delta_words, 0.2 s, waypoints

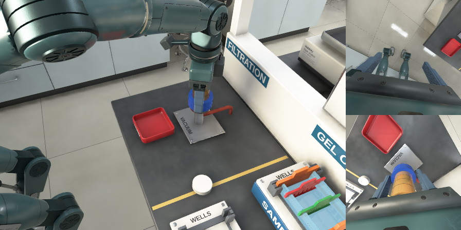R 65 454 487, 0 100 0, 18 -1 98, 67. L -280 315 669, 0 100 0, 67 0 -74, 110. Camera 554, 0 73 68, 100 1 0

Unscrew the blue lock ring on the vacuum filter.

R right 0 cw 51 L right 0
